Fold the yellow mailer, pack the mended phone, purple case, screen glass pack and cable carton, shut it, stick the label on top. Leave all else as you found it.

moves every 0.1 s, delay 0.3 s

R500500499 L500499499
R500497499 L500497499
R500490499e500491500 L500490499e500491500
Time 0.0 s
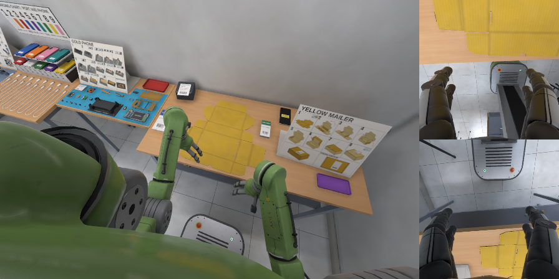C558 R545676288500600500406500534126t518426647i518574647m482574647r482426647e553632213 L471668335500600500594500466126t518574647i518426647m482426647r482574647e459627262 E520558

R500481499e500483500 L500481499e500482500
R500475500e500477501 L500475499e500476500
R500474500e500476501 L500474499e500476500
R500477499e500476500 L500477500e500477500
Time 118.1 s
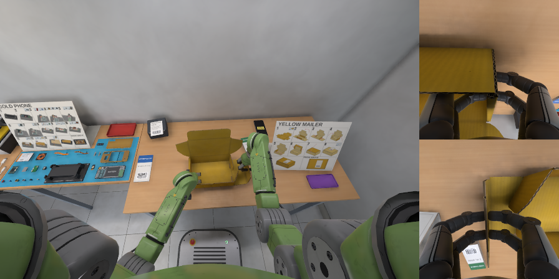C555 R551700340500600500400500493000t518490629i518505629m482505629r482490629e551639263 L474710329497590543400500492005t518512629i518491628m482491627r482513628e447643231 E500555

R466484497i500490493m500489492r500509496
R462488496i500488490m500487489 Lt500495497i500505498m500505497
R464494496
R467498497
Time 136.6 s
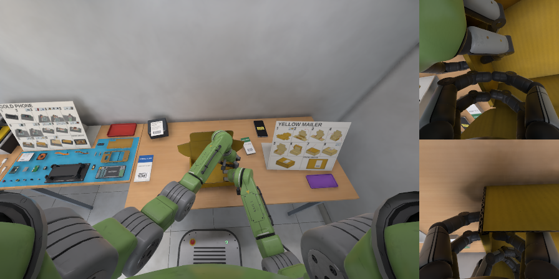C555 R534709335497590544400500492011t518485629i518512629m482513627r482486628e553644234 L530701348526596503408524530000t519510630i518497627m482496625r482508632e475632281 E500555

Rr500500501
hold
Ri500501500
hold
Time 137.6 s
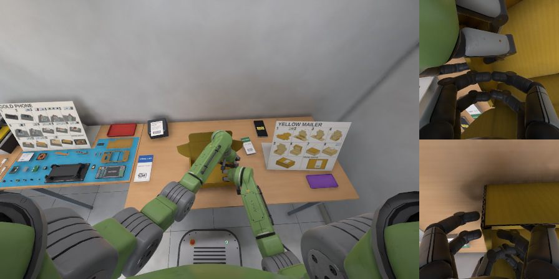C555 R534706335497591542400500492026t518479630i518521630m482520630r482479631e553644233 L529701346525597502407524530000t519510630i518496629m482496627r482508632e474632279 E500555

R541473505485500498500t500484515i500518515m500519516r500483515 L450489480500485507500t500536509i500462508m500459510r500540509
R549478511485501497500t501484512i500513510m500514513r500487510 L446495477499485508500t500519502i500469502m500474503r500526503
R551481515486503497500t501484506i500517505m500511508r500483505 L445497476498487509500t500509500i500482500m500486500r500514500
R532490508489503499500t500484502i500518502m500510503r500482502 L448493482500489506500t500511499i500489500m500487499r500513499
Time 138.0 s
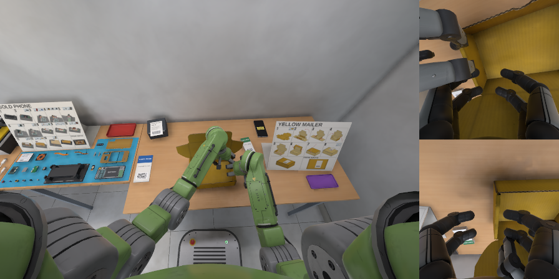C555 R540690331497597525401499490051t518467634i518534635m482539635r482466636e550641239 L518690343520598505403519517053t519535645i518466644m482472644r482528644e468634272 E500555

Rt500480500i500520501m500513499r500480501 L450494485500492505500t500514500i500493501m500485500r500515500
R502499498t500481500i500519500m500511499r500481500 L451495486500496504500t500515501i500493501m500483500r500517500
Rm500508499 L452496488499499504500t500508501i500495501m500488500r500512500
Rt500494500 L452496490499500504500t499506499
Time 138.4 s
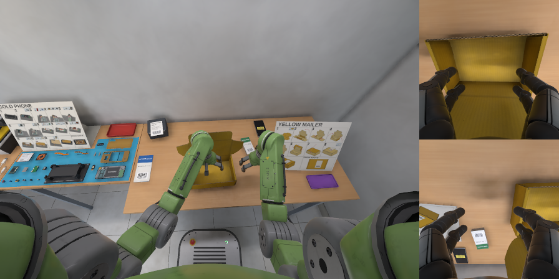C555 R557683335499600508401500490093t519446647i518555647m482563648r482445647e551637254 L497687335509599507401509495110t519558647i518432646m482443647r482557647e460636261 E500555

Rt500497500 L453497491
Rt500499500 L453497492500499503500t500502499i500501500
L453497492500499503500e494503489
L453497491500500503500e496503491
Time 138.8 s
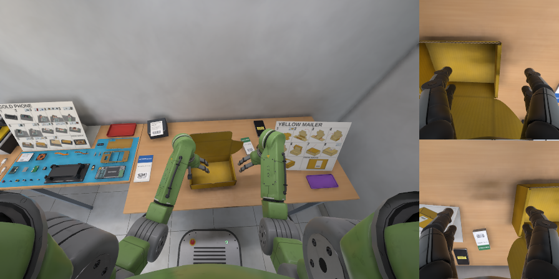C555 R558683335499600507400500491126t519427647i518574646m482574647r482426647e552636255 L477685331504600507400505492126t519572648i518425646m482426647r482574647e455637253 E500555

Re500500500 L456497491500500503500e497504492
L472497494
L489499497
hold
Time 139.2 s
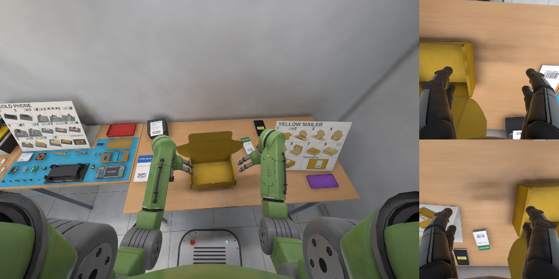C555 R558682335499600507400500491126t519426647i518574647m482574647r482426647e552636255 L458684327502600506400502491126t519574647i518426647m482426647r482574647e452637247 E500555

hold
hold
hold
L499499498
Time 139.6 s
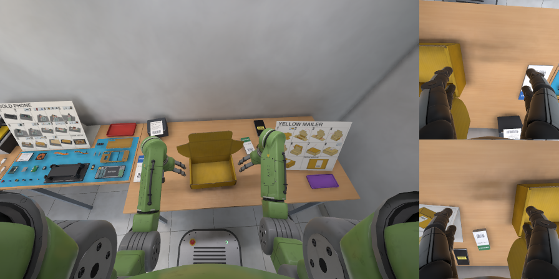C555 R558682335500600507400500491126t519426647i518574647m482574647r482426647e552636255 L451683326500600507400501491126t519574647i518426647m482426647r482574647e452638247 E500555

L499499497
hold
hold
hold
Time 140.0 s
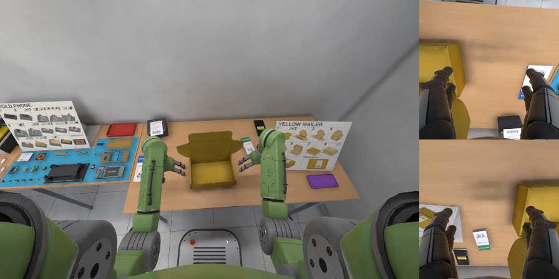C555 R558682335500600507400500491126t519426647i518574647m482574647r482426647e552636255 L450683326499600506400500491126t519574647i518426647m482426647r482574647e452638246 E500555

Lt500501499i500498499m500498499r500501499
Lt500509495i500491495m500491495r500509495
Lt500518488i500481489m500481489r500519489
Lt500523484i500476485m500476485r500525485
Lt500519485i500479486m500480486r500520486
Lt500510491r500512491
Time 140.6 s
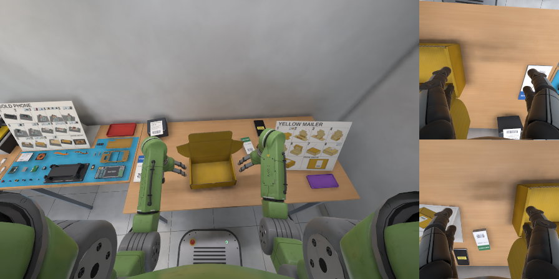C555 R558682335500600507400500491126t519426647i518574647m482574647r482426647e552636255 L450683325499600506400500491126t519579644i518422644m482421644r482578644e452638246 E500555

hold
hold
Lm500499499
Rt500498499i500501499m500502499r500499499
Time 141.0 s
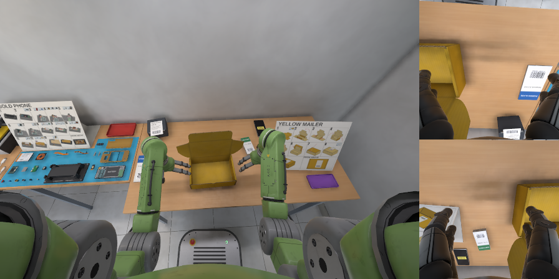C555 R558682335500600507400500491126t519426647i518574647m482574647r482426647e552636255 L450683325499600506400500491126t519601627i518399629m482399630r482601630e452638246 E500555

Rt500491495i500509495m500509495r500491495
Rt500482488i500519489m500519489r500481489
Rt500477484i500524485m500524485r500476485
Rt500482485i500520486m500520486r500480486
Rm500512491
hold
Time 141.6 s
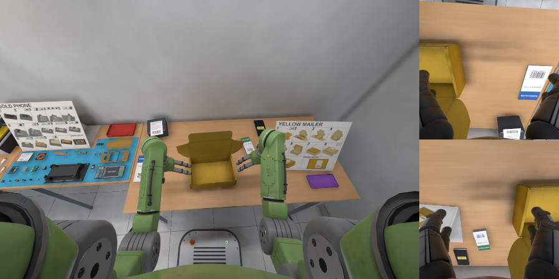C555 R558682335500600507400500491126t519413639i518586640m482586640r482414640e552636255 L450683325499600506400500491126t519601627i518398629m482399629r482603629e452638246 E500555

hold
hold
R516500502500514501500t500506505i500494503m500495503r500506503 L481499498500501500500
R532500506499527501500 L461499498499502500500
R535500512499534501500i500495503m500495503r500506504 L451499497499502500500
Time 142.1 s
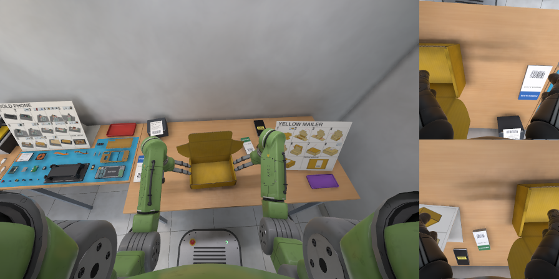C555 R558682335500600507400500491126t519400628i518601630m482602629r482398629e552636255 L450683325499600506400500491126t519601627i518398629m482399629r482603629e452638246 E500555

R527499519499534501500t500500501i500498501m500499501 L451500498499502500500
R516499528499534500500t500503502i500493504m500493504r500507504 L450500497500503501500
R508499534499534500500t500499500i500499501m500499501r500501501 L451500498500503501500
R501499539499534500500t500501500i500502499m500498500r500499499 L451500497500502501500
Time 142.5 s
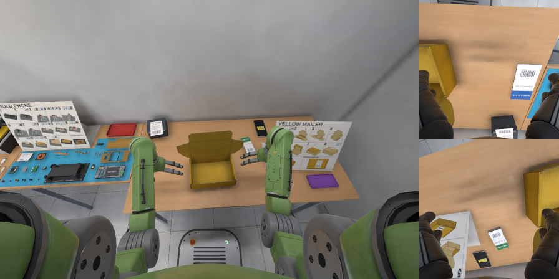C555 R567682338500600506402499521126t519406632i518594634m482597632r482405633e554636260 L438683325500600506400501493126t519601627i518398629m482399629r482603629e451638248 E500555

R497499542499534501500m500501499 L451499497499502501500
R495499542499534501500 L450499497499502501500
R494500540500533501500 L454499498500502501500
R493504534500532501500 L470499498
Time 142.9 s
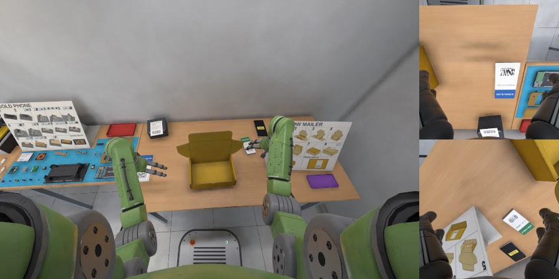C555 R572682351501600503424499565126t519406633i518592635m482594634r482407635e557634274 L418683324501600505400501497126t519601627i518398629m482399629r482603629e447638252 E500555

R492509526500530501500 L489499498
R490515516501528501500 L499499498500500501500
R490518508501523501500
R493513502501514500500
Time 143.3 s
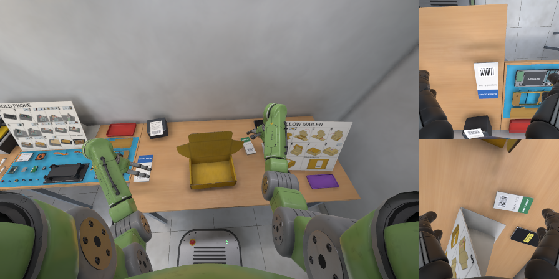C556 R570683367501600500462500593126t519407633i518594634m482594633r482406633e558627291 L401683323501600505400501500126t519601627i518398629m482399629r482603629e442637257 E500555

R497504500501505500500 L501499499
R499500499
hold
hold
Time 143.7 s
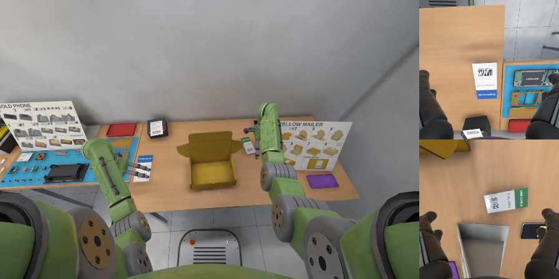C556 R566690372500600499494501600126t519407633i518594634m482594633r482406633e557626296 L400683323500600505400500500126t519601627i518398629m482399629r482603629e442637257 E500555

hold
hold
R501499498
hold
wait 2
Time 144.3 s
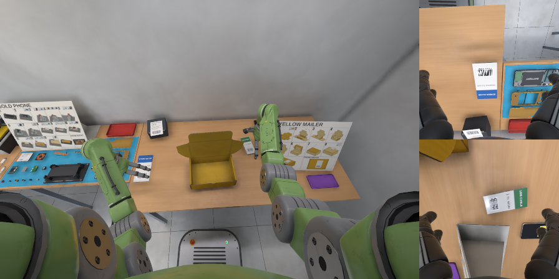C556 R566690372500600500494500600126t519407633i518594634m482594633r482406633e557626295 L400683323500600505400500500126t519601627i518398629m482399629r482603629e442637257 E500555

B502499500
B510495500
B520489500
B531484499
B540479499
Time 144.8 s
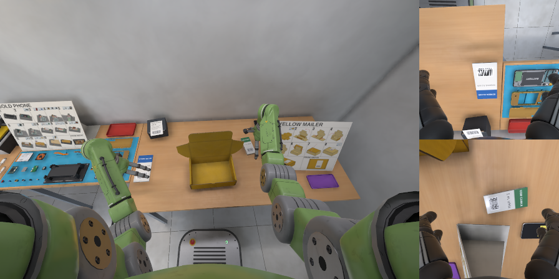C555 R566690372500600500494500600126t519407633i518594634m482594633r482406633e557626295 L400683323500600505400500500126t519601627i518398629m482399629r482603629e442637257 E500555

B547476499
B551473499
B552473499
B551473499
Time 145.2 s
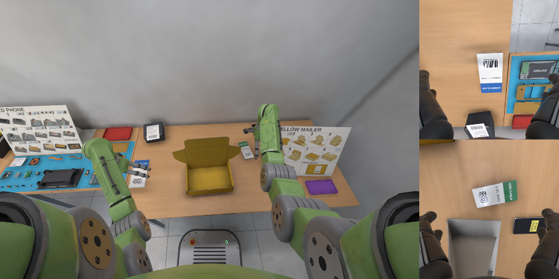C555 R567689373500600501494499600126t519407633i518594634m482594633r482406633e558626297 L401683324500600505400500500126t519601627i518398629m482399629r482603629e443637259 E500555

B547475500
B541478500
B534482499
B525487499
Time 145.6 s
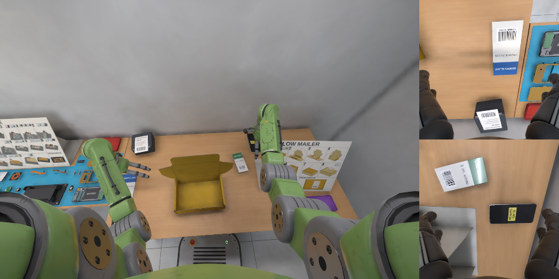C556 R566690372500600500494500600126t519407633i518594634m482594633r482406633e556626294 L400683322500600504400500500126t519601627i518398629m482399629r482603629e441637256 E500555

B514493500
hold
hold
hold
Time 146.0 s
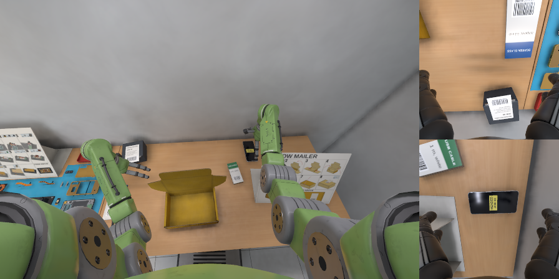C556 R566690371500600500494500600126t519407633i518594634m482594633r482406633e556626293 L400683322500600504400500500126t519601627i518398629m482399629r482603629e441637255 E500555

hold
hold
hold
hold
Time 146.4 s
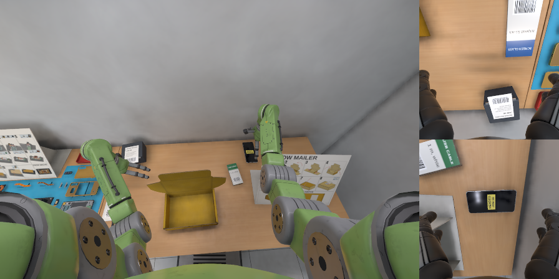C555 R566689372500600500494500600126t519407633i518594634m482594633r482406633e557627295 L401683323500600505400500500126t519601627i518398629m482399629r482603629e442637257 E500555

hold
hold
R497513498
R495529500
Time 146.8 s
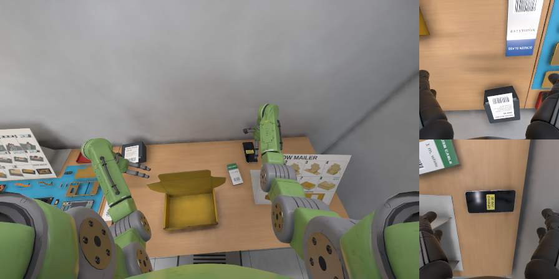C556 R566690372500600500494500600126t519407633i518594634m482594633r482406633e557626295 L400683323500600504400500500126t519601627i518398629m482399629r482603629e441637256 E500555

R494538501
R495535502
R497523501
hold
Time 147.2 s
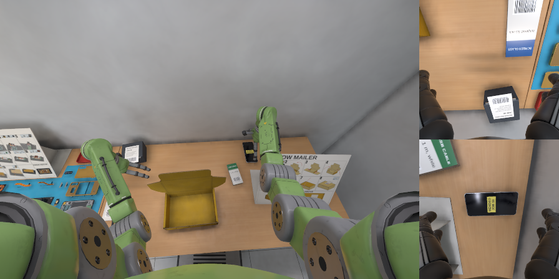C555 R565695373500600500494500600126t519407633i518594634m482594633r482406633e557626296 L400683323500600505400500500126t519601627i518398629m482399629r482603629e442637257 E500555

hold
hold
hold
hold
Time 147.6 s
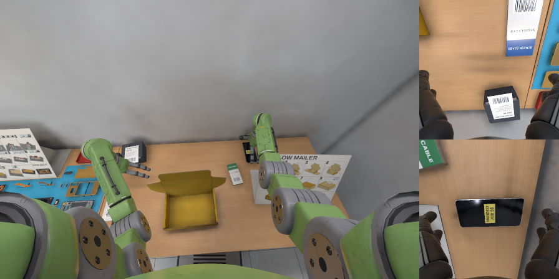C556 R564705373500600500494500600126t519407633i518594634m482594633r482406633e556626297 L400683323500600504400500500126t519601627i518398629m482399629r482603629e442637256 E500555

hold
R500500500
hold
hold
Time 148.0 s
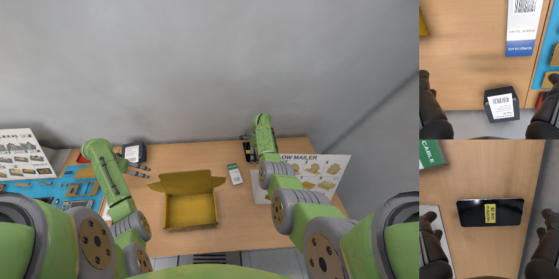C555 R564705373500600500494500600126t519407633i518594634m482594633r482406633e556626298 L400683323500600505400500500126t519601627i518398629m482399629r482603629e442637257 E500555

hold
R501509499
R501519499
R500520498
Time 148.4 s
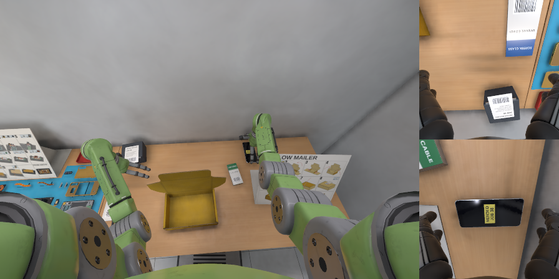C556 R563705373500600500494500600126t519407633i518594634m482594633r482406633e556626298 L400683323500600505400500500126t519601627i518398629m482399629r482603629e442637257 E500555

R500514499
R500511499
R501510499
R500506499
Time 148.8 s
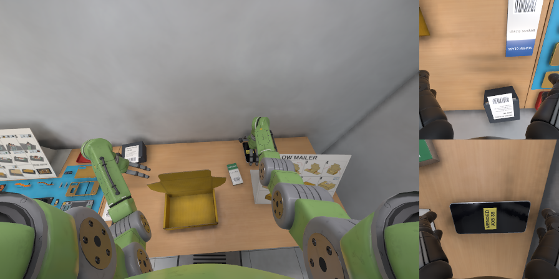C556 R564712373500600500494500600126t519407633i518594634m482594633r482406633e556624300 L400683323500600504400500500126t519601627i518398629m482399629r482603629e442637257 E500555

hold
hold
Rt500500501i500497501m500497502r500503502
R501499498t500503503i500495503m500495504r500505504
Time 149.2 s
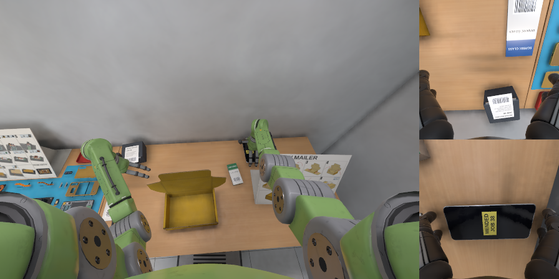C556 R564716373500600500494500600126t519407633i518594634m482594633r482406633e557622303 L400683323500600505400500500126t519601627i518398629m482399629r482603629e442637257 E500555

Ri500495503
Rt500504504i500495504m500496503r500504503
Rt500504503i500496503m500493504r500507504
Rt500504503i500496503m500492505r500508505
Rt500506504i500495504
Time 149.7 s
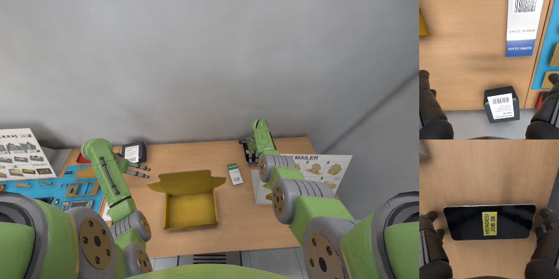C556 R564716373500600500494500600126t519409635i518590636m482591636r482409636e557622302 L400683323500600505400500500126t519601627i518398629m482399629r482603629e442637257 E500555

Ri500495504m500494504r500506504
Rt500505503i500494504m500494504r500507504
Rt500505503i500492504m500493504r500507504
Rt500505503i500492504m500493504r500507504
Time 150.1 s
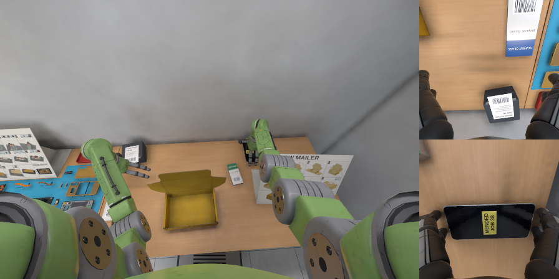C555 R564715374500600500494500600126t519413638i518587639m482587639r482413639e557622303 L400683323500600505400500500126t519601627i518398629m482399629r482603629e442637257 E500555

Ri500493504m500492504r500507504
Rt500505503m500492504r500507504
Rt500505503i500494503r500507504
Rt500505503i500493504m500493504r500508504
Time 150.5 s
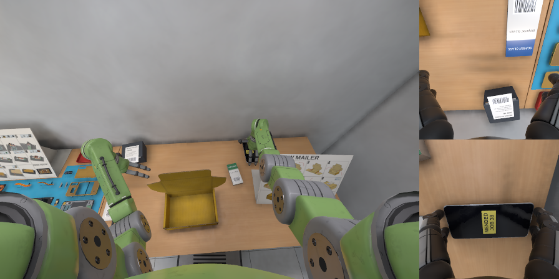C555 R564715374500600501494500600126t519415640i518584641m482584641r482415641e557622303 L401683323500600505400500500126t519601627i518398629m482399629r482603629e442637257 E500555

Rt500506503i500492504m500498501r500509504
Rt500502500i500497501m500496501r500505502
Rt500507503i500489504m500488505r500512505
Rt500512505i500479507m500479508r500521508
Rt500516506i500474508m500474508r500527509
Rt500516506i500476508m500475508r500527509
hold
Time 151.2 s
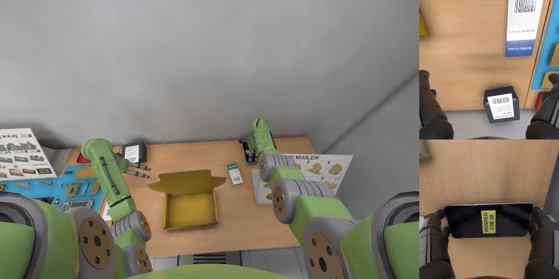C555 R564714374500600501494499600126t519417642i518581642m482581642r482417642e557622303 L401683323500600505400500500126t519601627i518398629m482399629r482603629e442637257 E500555

hold
Rm500477507
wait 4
R500494497
R500482497
R500466499
R500454499
R500447498 L500499498
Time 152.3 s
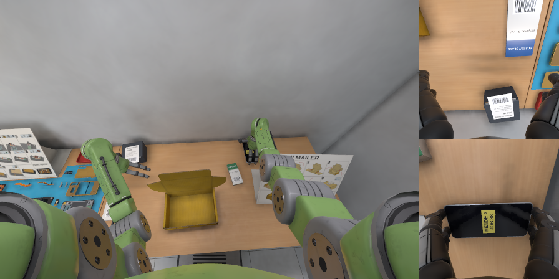C555 R564714374500600500494500600126t519419642i518580643m482580643r482419643e557623302 L401683323500600505400500500126t519601627i518398629m482399629r482603629e442637257 E500555

R500449498
R500466499
hold
hold
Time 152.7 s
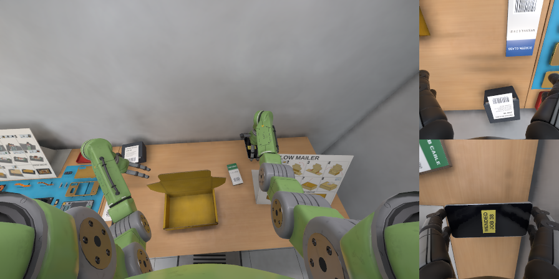C556 R564698373500600501494499600126t519419642i518580643m482580643r482419643e556627296 L400683323500600504400500500126t519601627i518398629m482399629r482603629e442637256 E500555

hold
R503481493502488498500
R505465486505476495500
R506456482507470494500
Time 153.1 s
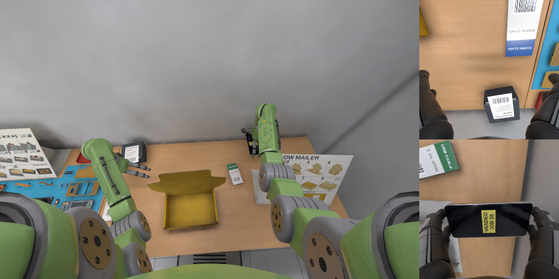C556 R564690373500600500494500600126t519419642i518580643m482580643r482419643e556626296 L400683323500600504400500500126t519601627i518398629m482399629r482603629e442637257 E500555

R506457482507470493500
R507457483506470493500
R507458484506470493500
R507458484506470494500
